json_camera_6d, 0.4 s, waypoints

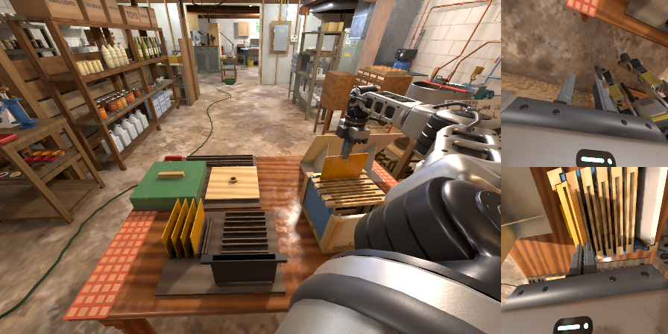R 350 -45 680, 3 81 58, 11 57 -81, 2. L -398 237 210, 0 81 58, 99 -7 9, 34. Base. Head -46 36. Camera 644, 0 -81 -58
{"right": {"position": [0.350, -0.045, 0.680], "rotation": [0.993, -0.090, 0.075, 0.113, 0.574, -0.811], "gripper": 0.002}, "left": {"position": [-0.398, 0.237, 0.210], "rotation": [-0.114, -0.579, 0.807, 0.994, -0.067, 0.092], "gripper": 0.034}, "base": [0.000, 0.000, 0.000], "head": [-0.800, 0.620]}

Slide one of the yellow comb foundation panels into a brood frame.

{"right": {"position": [0.355, 0.005, 0.716], "rotation": [0.994, -0.070, 0.090, 0.114, 0.577, -0.809], "gripper": 0.000}, "left": {"position": [-0.398, 0.237, 0.210], "rotation": [-0.114, -0.579, 0.807, 0.994, -0.067, 0.092], "gripper": 0.034}, "base": [0.000, 0.000, 0.000], "head": [-0.800, 0.620]}
